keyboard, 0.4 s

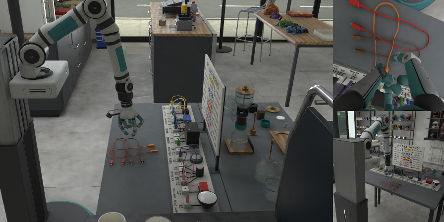R -169 924 1637, 11 99 -10, 53 3 85, 38, tips 0 28 100, 19 -6 146, 16 21 108, -16 21 108, -19 -6 147. Base. Camera 1022, 1 44 90, 100 -2 0

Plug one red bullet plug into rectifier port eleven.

> a52 f14 s55 k16 q20 j9
